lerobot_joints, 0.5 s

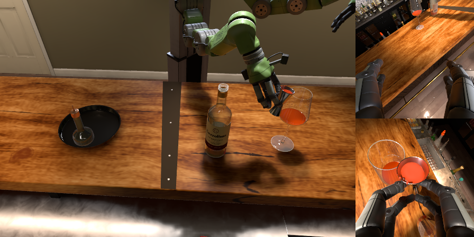R joints 27 50 43 37 63 -122 88, 725 -422 1311, 59 10 -80, 38 -91 18, 13, tips 19 -16 146, 18 14 146, -18 5 143, -18 -6 143. L joints 23 51 43 33 120 -148 69, 673 224 1345, 27 -75 -60, -95 -12 -28, 126, tips 18 74 147, 18 -74 147, -18 -74 147, -18 74 147. Torso joints 821. Camera 1018 -1071 1851, -56 48 -68, 66 75 -1
{"right_j1.pos": 26.8, "right_j2.pos": 49.9, "right_j3.pos": 43.4, "right_j4.pos": 37.0, "right_j5.pos": 62.9, "right_j6.pos": -121.7, "right_j7.pos": 87.9, "right_grip.pos": 11, "right_thumb_x.pos": 19.0, "right_thumb_y.pos": -15.8, "right_thumb_z.pos": 146.0, "right_index_x.pos": 18.4, "right_index_y.pos": 13.6, "right_index_z.pos": 145.8, "right_middle_x.pos": -18.4, "right_middle_y.pos": 5.1, "right_middle_z.pos": 142.8, "right_ring_x.pos": -18.4, "right_ring_y.pos": -5.6, "right_ring_z.pos": 142.9, "left_j1.pos": 22.6, "left_j2.pos": 50.6, "left_j3.pos": 42.9, "left_j4.pos": 32.8, "left_j5.pos": 120.0, "left_j6.pos": -147.6, "left_j7.pos": 68.5, "left_grip.pos": 100, "left_thumb_x.pos": 18.4, "left_thumb_y.pos": 74.0, "left_thumb_z.pos": 146.6, "left_index_x.pos": 18.4, "left_index_y.pos": -74.1, "left_index_z.pos": 146.5, "left_middle_x.pos": -18.4, "left_middle_y.pos": -74.1, "left_middle_z.pos": 146.5, "left_ring_x.pos": -18.4, "left_ring_y.pos": 74.1, "left_ring_z.pos": 146.5, "t1.pos": 820.8}

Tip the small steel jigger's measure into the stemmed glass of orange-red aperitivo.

{"right_j1.pos": 17.2, "right_j2.pos": 54.9, "right_j3.pos": 41.7, "right_j4.pos": 37.2, "right_j5.pos": 42.1, "right_j6.pos": -127.9, "right_j7.pos": 84.5, "right_grip.pos": 0, "right_thumb_x.pos": 18.9, "right_thumb_y.pos": 1.6, "right_thumb_z.pos": 138.3, "right_index_x.pos": 18.4, "right_index_y.pos": -10.3, "right_index_z.pos": 134.6, "right_middle_x.pos": -18.4, "right_middle_y.pos": -9.3, "right_middle_z.pos": 134.9, "right_ring_x.pos": -18.4, "right_ring_y.pos": 9.1, "right_ring_z.pos": 135.7, "left_j1.pos": 22.6, "left_j2.pos": 50.6, "left_j3.pos": 42.9, "left_j4.pos": 32.8, "left_j5.pos": 120.0, "left_j6.pos": -147.7, "left_j7.pos": 68.5, "left_grip.pos": 100, "left_thumb_x.pos": 18.4, "left_thumb_y.pos": 74.0, "left_thumb_z.pos": 146.6, "left_index_x.pos": 18.4, "left_index_y.pos": -74.1, "left_index_z.pos": 146.5, "left_middle_x.pos": -18.4, "left_middle_y.pos": -74.1, "left_middle_z.pos": 146.5, "left_ring_x.pos": -18.4, "left_ring_y.pos": 74.1, "left_ring_z.pos": 146.5, "t1.pos": 820.8}
